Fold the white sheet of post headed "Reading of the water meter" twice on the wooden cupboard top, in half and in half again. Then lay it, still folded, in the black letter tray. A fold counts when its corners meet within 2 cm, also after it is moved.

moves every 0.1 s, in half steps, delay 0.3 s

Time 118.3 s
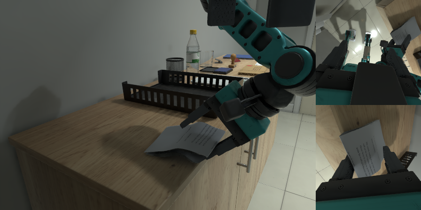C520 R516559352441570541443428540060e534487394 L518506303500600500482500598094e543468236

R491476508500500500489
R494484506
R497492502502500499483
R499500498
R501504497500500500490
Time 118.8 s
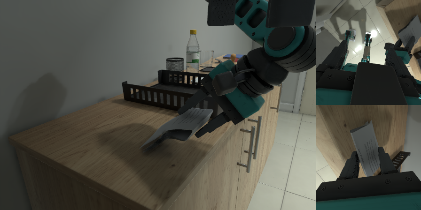C520 R513552354441570541443428540043e535482398 L518506303500600500482500598094e543468236

R505506497500500500490
R505506497500500500490
R507508496500500500491
R507508496500500500493
R503500501
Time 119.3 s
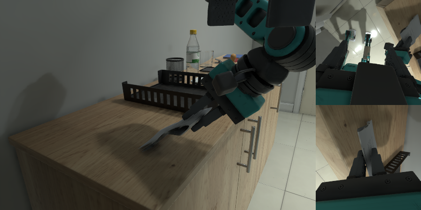C520 R514553354441570541442428539014e535483397 L518506303500600500482500598094e543468236

R500488504
R500468512498500497500
R503450520494502494500
R504436528492500491500e539450556
R505434535492500486500
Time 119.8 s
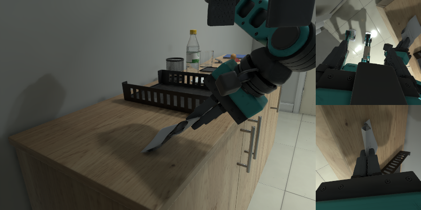C520 R515550354442571541442429540007e536482399 L518506303500600500482500598094e543468236

R505446530493500488500
R504464521495500492500
R500482512
hold
R500500500
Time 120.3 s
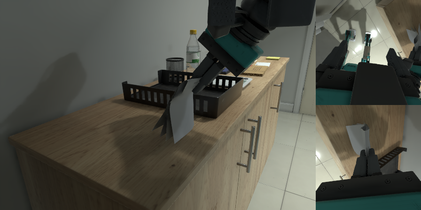C520 R516535362449579535435438545007e548471413 L518506303500600500482500598094e543469236

hold
hold
hold
hold
hold
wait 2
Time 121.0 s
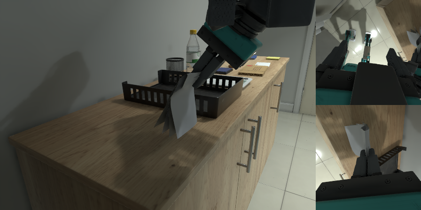C520 R516535362449579535435438545007e549471414 L518506303500600500482500598094e543469236

R490482518498500497500
R478462537496500493500
R474450556493500493500
R471446570492500491500
R473454585
R477468596500500500500
R483484602505500504500
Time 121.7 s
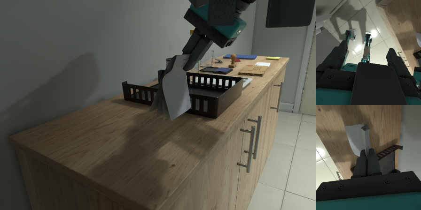C520 R510523377455584531432445548007e565470424 L518506303500600500482500598094e543469236

R488494606507500507500
R491498607508500509500
R491500607508500509500
R491500607507500512500e575528503
R493502606507500512500e562530497
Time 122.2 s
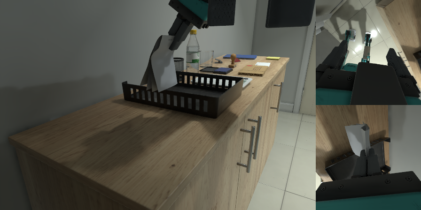C520 R506520403451580534434441546007e589478431 L518506303500600500482500598094e543469236

R493506606506500510500e552520496
R494510605507500507500e542516495
R498518603506500506500
R499532597504500507500
R503558573504500507500
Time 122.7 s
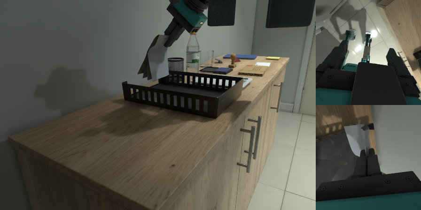C520 R504521433444573539440432542007e606484431 L518507303500600500482500598094e543469236

R507578545e512510497
R512580516501500502500
R517570494
R530560479
R537552472
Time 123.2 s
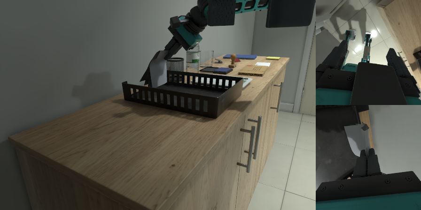C520 R506539449441570541443428540007e610486430 L518506303500600500482500598094e543469236

R538548474e527522490
R535548476
R530546477
R527542479
R524536485
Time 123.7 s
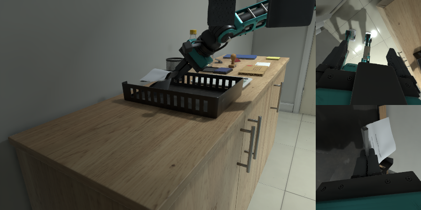C520 R516554443441570541443428540007e616490428 L518506303500600500482500598094e543469236

R519530488e515522491
R510518494e511520491
hold
R500500500
hold
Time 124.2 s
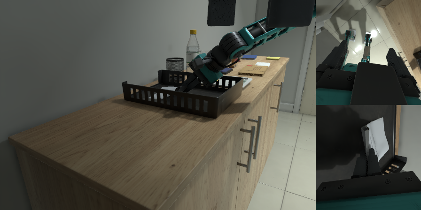C520 R520561439441570541443428540007e620495426 L518506303500600500482500598094e543468236

R502500499500500500512
R503500498499500498500
R505500497498500497526
R507496496495500492500
R510494494492500486527
R514494492487500482500
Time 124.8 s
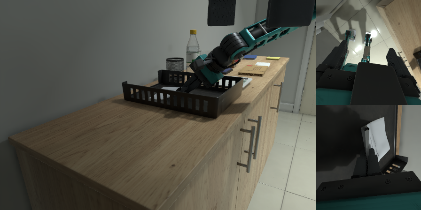C520 R521561439442571540442429540020e620494426 L518506303500600500482500598094e543468236

R514494492485500479522
R510494494483500473500
R508494495482500471513
R507490493479500470500
R506482494479502470500
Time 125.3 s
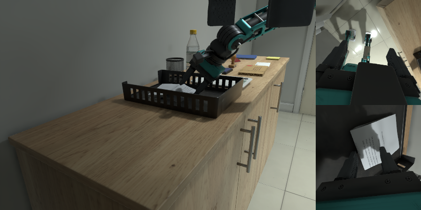C520 R524560437454583532432444547060e616485429 L518506303500600500482500598094e543468236

R504472495479502470500
R505460497479500470500e470496505
R508442495480500472500e473502502
R509426492481500474500
R511416491485500479500
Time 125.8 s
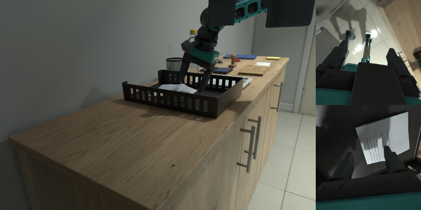C520 R526553436483598513420479556069e607481431 L518507303500600500482500598094e543469236

R513416490489500483500
R512430493
R508450495498500497500
R506474499
hold
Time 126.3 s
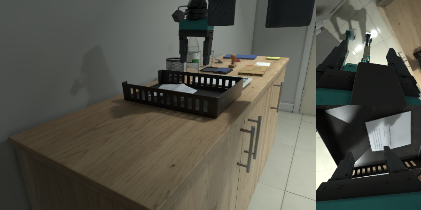C520 R529533433499600500418499557069e603479432 L518506303500600500482500598094e543468236

R500500500
Re497508499
hold
hold
hold
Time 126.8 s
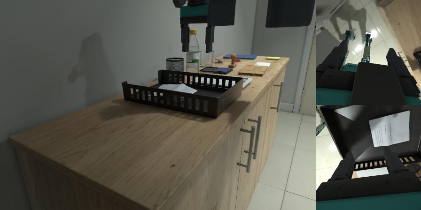C520 R530528433500600500418500557069e603480432 L518506303500600500482500598094e543468236

hold
hold
hold
hold
hold
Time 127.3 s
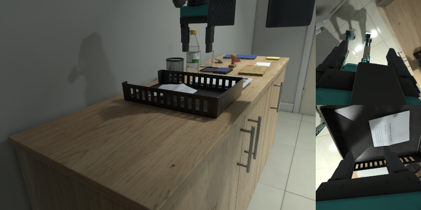C520 R530528433500600500418500557069e603480431 L518506303500600500482500598094e543468236

hold
hold
hold
hold
hold
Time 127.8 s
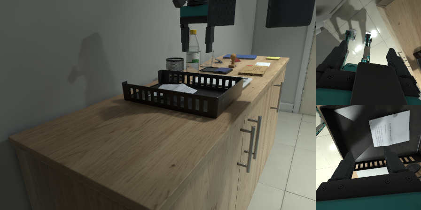C520 R530528433500600500418500557069e603480432 L518506303500600500482500598094e543468236

done
